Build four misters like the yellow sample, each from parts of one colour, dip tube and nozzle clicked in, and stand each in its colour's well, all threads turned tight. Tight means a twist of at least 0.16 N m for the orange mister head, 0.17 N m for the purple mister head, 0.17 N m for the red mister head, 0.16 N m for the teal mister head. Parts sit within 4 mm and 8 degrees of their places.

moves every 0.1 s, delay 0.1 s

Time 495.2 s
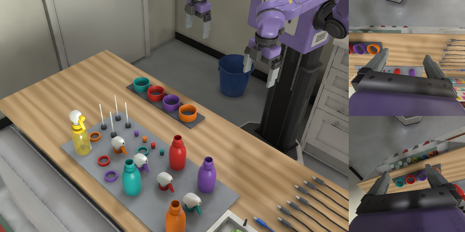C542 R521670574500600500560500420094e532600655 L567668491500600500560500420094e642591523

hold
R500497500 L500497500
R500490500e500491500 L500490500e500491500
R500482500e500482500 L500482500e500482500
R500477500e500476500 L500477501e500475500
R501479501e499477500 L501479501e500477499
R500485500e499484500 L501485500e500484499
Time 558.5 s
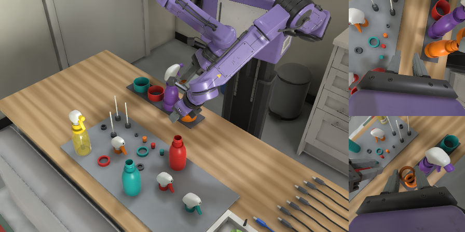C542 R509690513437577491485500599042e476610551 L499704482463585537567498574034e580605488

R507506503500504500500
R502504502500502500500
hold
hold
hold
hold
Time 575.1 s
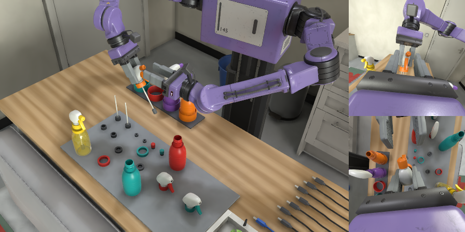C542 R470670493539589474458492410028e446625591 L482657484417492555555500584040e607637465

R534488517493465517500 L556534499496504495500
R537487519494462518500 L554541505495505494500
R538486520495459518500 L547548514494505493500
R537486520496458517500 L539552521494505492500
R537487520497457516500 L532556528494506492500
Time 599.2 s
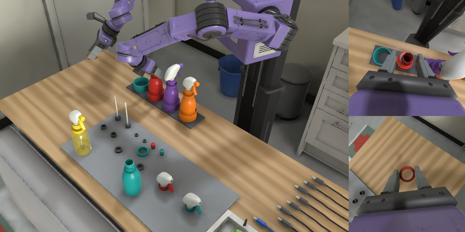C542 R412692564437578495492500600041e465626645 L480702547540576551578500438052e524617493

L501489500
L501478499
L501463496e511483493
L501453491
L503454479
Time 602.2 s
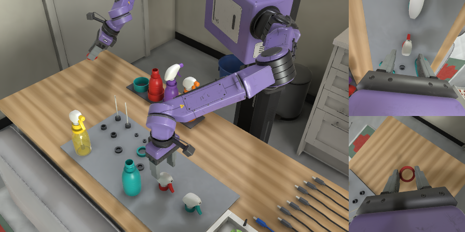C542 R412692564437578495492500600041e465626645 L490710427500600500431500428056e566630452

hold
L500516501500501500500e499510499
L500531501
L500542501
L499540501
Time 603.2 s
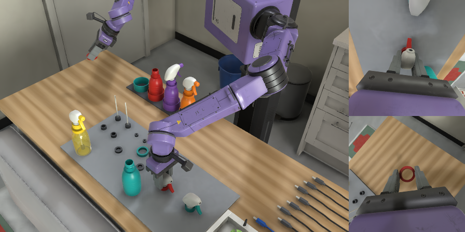C542 R412692564437578495492500600041e465626645 L490726428500600500430500428029e562637453

R501500499 L500498500500500500490
R508499498500499500500 L500489500500500500490
R517498495500498500500 L499480501
R530497493500496500500 L497477505500499500500
R540497490500495500500 L494479511500498500500
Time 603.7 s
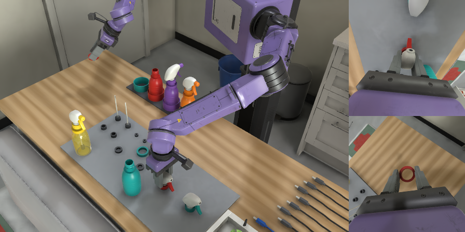C542 R416692563438578494490500599041e466625646 L489722428500600500430500428029e563634453

R548496487500494500500 L483478526500496500500
R552496485500494500500 L472475542500495500500e485486508
R553496485500493500500 L464472554500493500500e476484512
R554496486500493500500 L461472560500492500500e471483516
R554496486500493500500 L459473563500492500500e467484520
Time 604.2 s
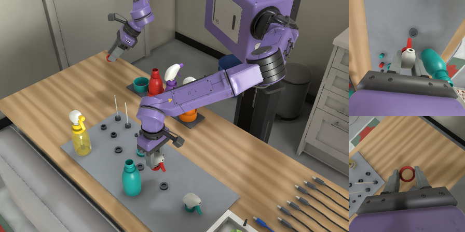C542 R438690557438577488480500598041e466621643 L479711444500600500436500423029e556628457

R555496485500493500500 L459475564500492500500
R555497485500493500500 L459476563501492500500
R555499485500493500500 L458476563501492500500
R554501485500494500500 L458475563501492500500e462491536
R551504486500494500500 L459476564500492500500e462494540
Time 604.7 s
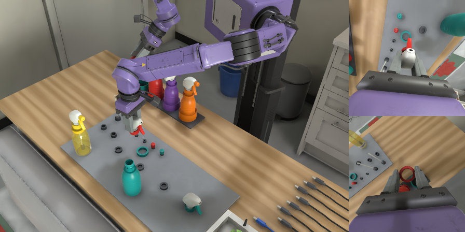C542 R463689550439577481470500595041e467617632 L460699473500600500447500415029e539621471

R539506489499495500500 L459478564500491501500e462498544
R526508493499496500500 L459481562500492501500e464503548
R514507496 L465487553500493501500
R506505498500499500500 L473495542500495500500
R502503499500499500500 L483501526
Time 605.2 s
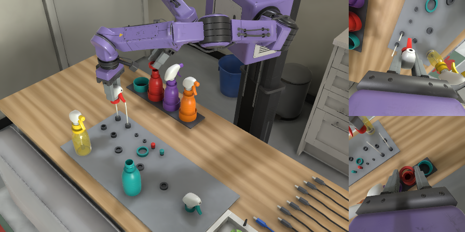C542 R478691546440577476464500593041e468617623 L442691500500600500458500409029e523623491

R501501499 L491503512500498501500
L497503503
hold
hold
hold
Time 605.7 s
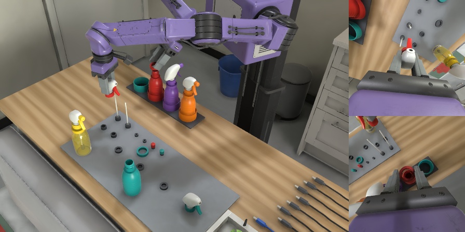C542 R478692546440577476463500593041e468617623 L439692505500600500460500408029e521624494

L500500501
hold
hold
hold
R500504500501500498500
R500508499502500497500 L501500501
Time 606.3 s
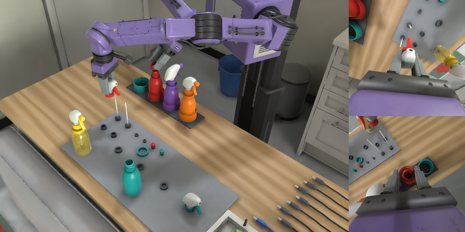C542 R478692546440577476463500593041e468618623 L439692505500600500460500408029e521624494

R500511499 L505502505
R500513499 L509505509499500500500
R501517500 L510507511
R501519500 L509508510
R501517500 L506507507
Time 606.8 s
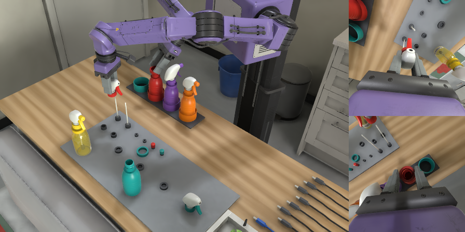C542 R478698545442579478463500593041e467621621 L442694508499600499460499408029e523622493

R500512500500500500517 L503505503
R500506500 L501503501
hold
hold
R500499500 L500500500
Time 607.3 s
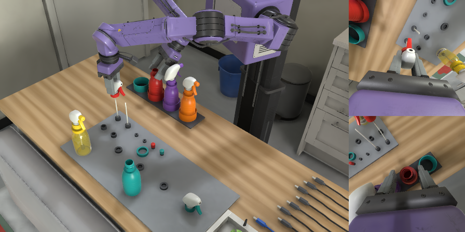C542 R478702545442578478463500593058e466623620 L443696509500600499460499408029e523622492

R500493500 L500503500
R500486500 L500508500
R500478500 L500513500
R499474500500500499500 L500515500
R498480500 L500517500
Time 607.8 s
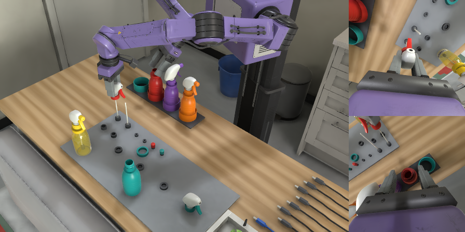C542 R478695545442579477463500593058e467620622 L442698509499600499460499408029e522623492

R496488500 L501522501
R492496499501501499500 L500523501500500499500
R485500497501501497476 L500522500
R496503498500500499500 L495503497500500499500
L495503497
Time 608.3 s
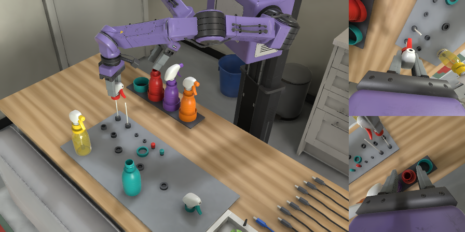C542 R476692546444580478464500593034e467619625 L443698509498600497461497408029e522623493

hold
R500499499
hold
hold
R498495499 L499493499500500501500
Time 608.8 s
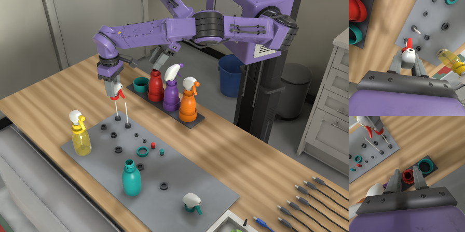C542 R477692546443579478463500593034e467619625 L442698509499600498460498408029e522623493

R497489499501500499500 L499484499501498501500
R495485499501500498500 L502474499504490502500
R492486500501501498500 L507470499507479503500
R487490500501501497500 L514466497511467503500e523474477
R481496499501501497500 L519464494515460502500
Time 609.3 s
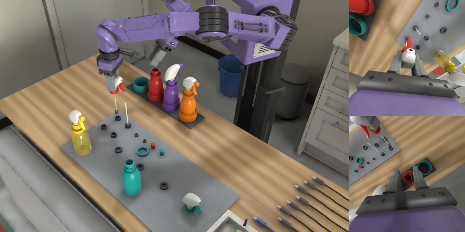C542 R474687545445581479464500593034e467617628 L444688508496600505482504402029e527615489

R470506497501501496500 L522463492517456500500
R460515496502501495500 L524463492519455498500
R454523497503502493500 L524464492519457496500
R453527498503502493500 L523466493518460495500e536481478
R458525498502502494500 L520471494516466494500
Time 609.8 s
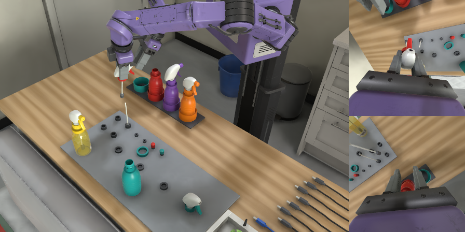C542 R457694544453586483466500594034e465624632 L454672505487596526547529417029e543603477

R466521498501501496500 L516477495514473495500
R480513498501500497500 L510486497509483496500
R491505499500500499500 L505493499
hold
hold
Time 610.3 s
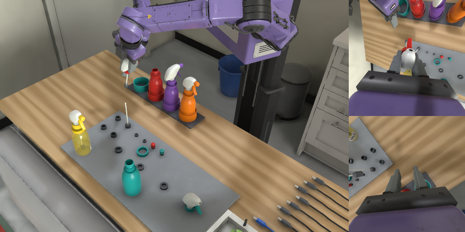C542 R447699543456589485467500594034e464628632 L459665504484592535568536436029e550600474

hold
B500500501
B500500507
B500500519
R501500499 L501500499 B500500534
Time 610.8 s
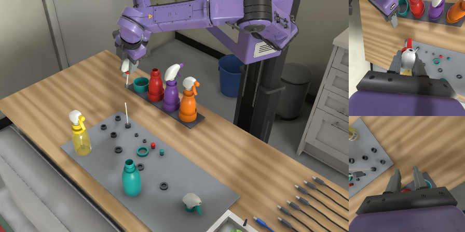C542 R448699541456589484465500594034e463628630 L460665501483593534569536438029e552600474

B500500548
L502500497 B500500558
R502500498 B500500566
R501500499 L501499499 B500500572
L501499500 B500500575
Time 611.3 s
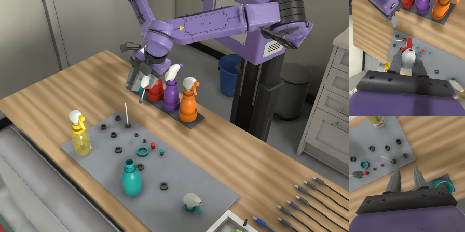C542 R462699513461589475445500584034e456628603 L482665477476592530581536454029e578600471

B500500575
B500500572
B500500567
B500500559
B500500549
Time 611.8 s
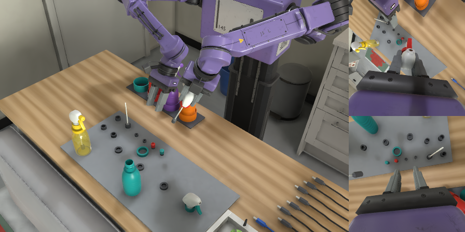C542 R484699486469589466426500567034e455628571 L513665456469592522590536477029e607600475

B500500537
L498500501 B500500523
R498500501 B500500509
R498500502 L497500502
hold
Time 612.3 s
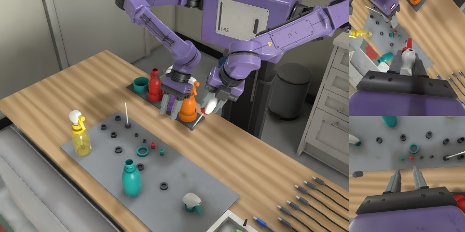C542 R492699479471589463421500561034e456628562 L523665452467592520592536484029e615600477

R499500501
hold
hold
R495506496
R488514492501500499500
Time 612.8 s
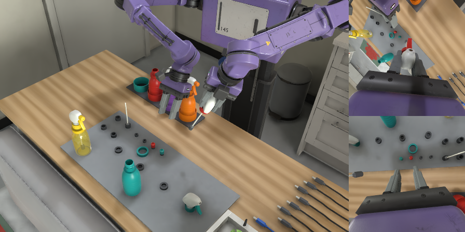C542 R491699479472589463421500561034e456628562 L522665452467592520592536484029e615600477

R479524486502501499500
R473531482502501498500
R473536482
R477536485501501499500
R485528490
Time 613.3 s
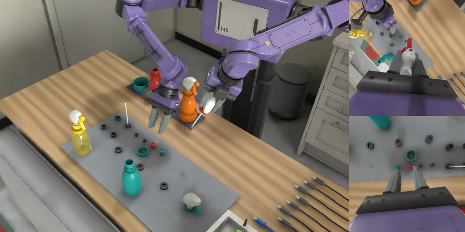C542 R480713472473590466422500562034e457637560 L522665452467592520592536484029e615600477

R492519495
R497511498500500499500
R499506500
R500503500
R500501500
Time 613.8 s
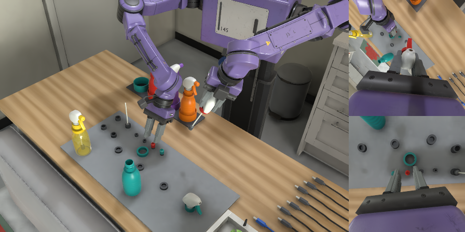C542 R478719470474591467422500562034e457640559 L522665452467592520592536484029e615600477

hold
hold
R501509500
R501519500
R501525500
R500522499
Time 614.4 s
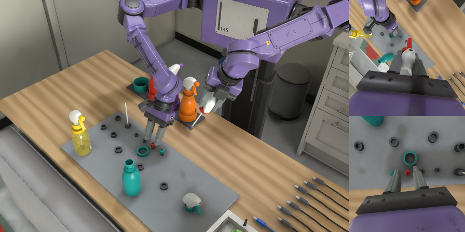C542 R478725470474591467422500562034e458643558 L522665452467592520592536484029e615600477

R501514500
R500506500500500501466
hold
hold
hold
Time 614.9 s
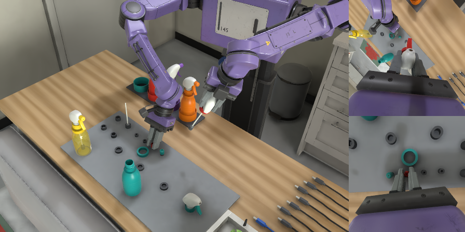C542 R478728470473590467422500562014e459645557 L522665452467592520592536484029e615600477

R500498500
R501490500500498499500 L498501502502498500500
R502479500499496499500 L496501504505496500500
R505466501496488497500 L492503507508493499500
R510455501492479495500 L489504509511491498500
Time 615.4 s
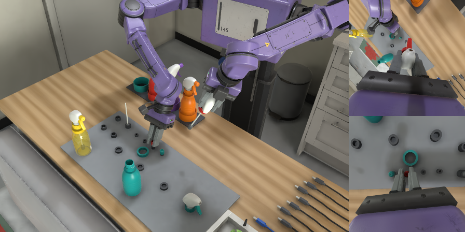C542 R479722470476590464418502558014e457642560 L521666453467591523593536490029e613601477

R514447502489472494500 L487505512513489498500
R516443502486469495500 L486505513514487498500
R518440503484468496500 L486505513515487497500
R519438503483468497500 L487505512515487497500
R520438503481468498500 L487505512515488496500
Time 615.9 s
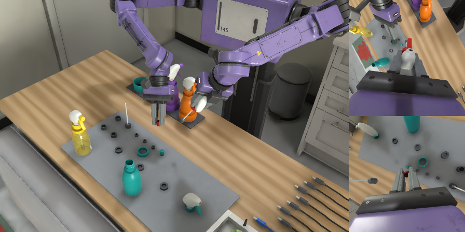C542 R486696471505581441402515513014e447636577 L515668459465586537594531515029e607604476

R519438503479469499500 L486505512515488496500
R519438504478470499500 L486505512516488495500
R519437504476472500500 L486505512516489495500
R521437502475474501500 L486505512516489494500
R522441501475476501500 L486505512515489494500
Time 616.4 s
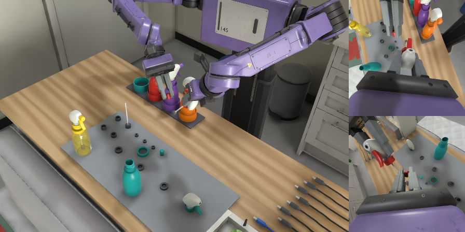C542 R495668473536557426408510463014e444635591 L509671464464578550591517539029e601609475

R518457499480482501500 L487505511514490494500
R512475497487489500500 L489504509513491495500
R507490496493494500500 L491503507510493496500
R505497497 L494502505507495497500
R503500499498499500500 L497501503504498498500
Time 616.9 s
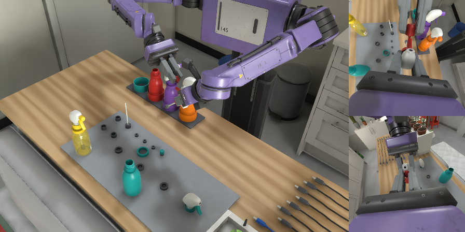C542 R501656472549543424416500446014e443638592 L504673468463571559585501552029e596613474

L498500503503499499500
L499500502
R500499500
hold
hold
hold
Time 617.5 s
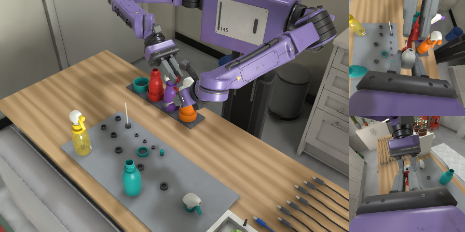C542 R501656472549542423416500446014e443638592 L503673469463570561585499553029e595614474

B500500499
B500500491
B500500476
R499500501 L499500501 B500500459
L498500502499500499500 B500500445
R497500503 L497500503 B500500436
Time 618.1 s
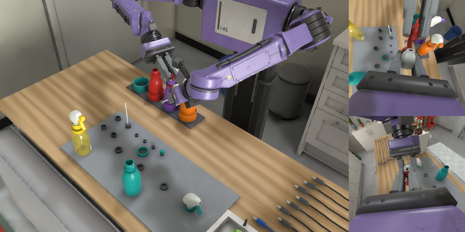C542 R492656478542542420411499453014e445638606 L494673475468570564589499545029e583614473

B500500432
B500500433
B500500438
B500500447
B500500460
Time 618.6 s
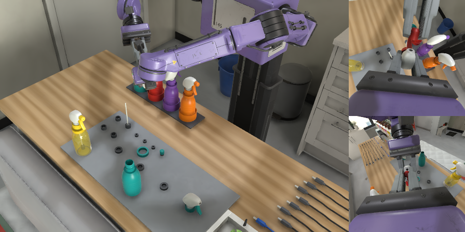C542 R468656503522542412403500476014e454638637 L469673499485571569597499523029e556613475

B500500476
R501500498 L501500498
R502500497 L502500497
hold
hold
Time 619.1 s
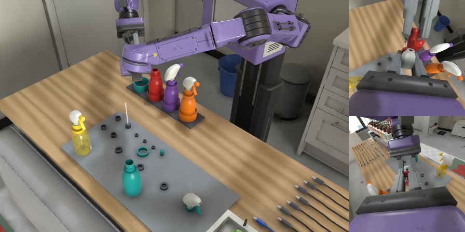C542 R464656509516542411402500482014e456638642 L465673505489571570599499517029e552613476

hold
hold
R500499497499500500500
R501498493498500500500
R502498491497500500500
